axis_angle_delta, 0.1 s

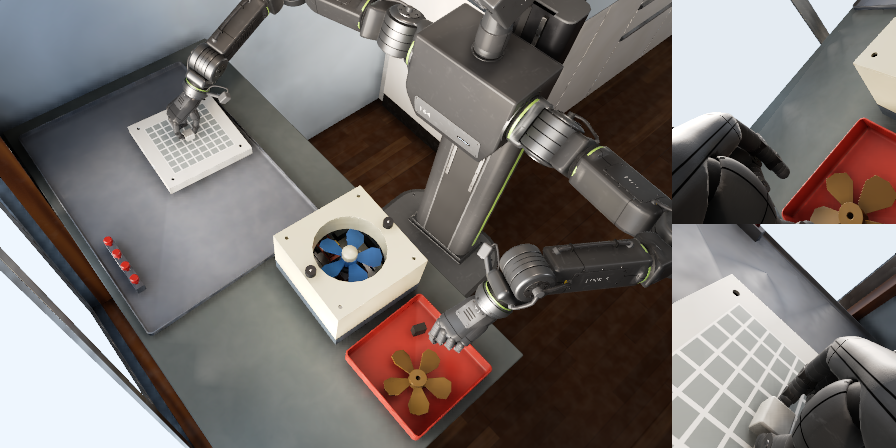R 522 -487 49, -1 0 -100, 99 -12 -1, 11, tips 13 22 104, 13 54 105, 6 37 55, -8 34 50, -18 33 45. L 503 327 207, 0 0 -100, -97 25 0, 24, tips 12 -14 104, 12 -65 105, 6 -37 62, -8 -34 55, -18 -33 50. Base. Camera 920 417 1138, -39 -36 -85, -73 68 5

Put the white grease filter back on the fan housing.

right position: -0.3 3.3 4.1; gripper: 0.0; thumb: 0.1 1.0 -0.2; index: 0.2 -0.9 -0.3; middle: 0.0 0.0 -0.2; ring: 0.0 0.0 -0.2; little: 0.0 0.0 -0.1
left position: 0.0 0.0 0.0; rotation: -0.94 -0.32 -0.07 0.1; gripper: 2.5; thumb: 0.0 0.0 0.0; index: 0.0 -0.1 0.0; middle: 0.0 0.0 0.0; ring: 0.0 0.0 0.0; little: 0.0 0.0 0.0
base: 0.0 0.0 0.0
